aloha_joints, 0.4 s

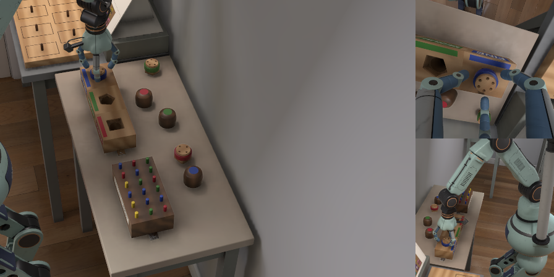R joints -33 29 110 -8 35 -35, 372 255 83, 0 -1 -100, 27 96 -1, 65, tips 0 -40 146, 35 21 147, -35 20 147. Torso joints 271. Base. Camera 84 -1274 1427, 28 63 -72, 94 -33 7
[-0.579, 0.503, 1.921, -0.142, 0.610, -0.605, 0.46, 0.000, -0.040, 0.146, 0.035, 0.021, 0.147, -0.035, 0.020, 0.147, 0.271, 0.000, 0.000, 0.000]

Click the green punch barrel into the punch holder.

[-0.545, 0.554, 1.724, -0.108, 0.751, -0.562, 0.46, 0.000, -0.041, 0.146, 0.035, 0.021, 0.147, -0.035, 0.020, 0.147, 0.271, 0.000, 0.000, 0.000]
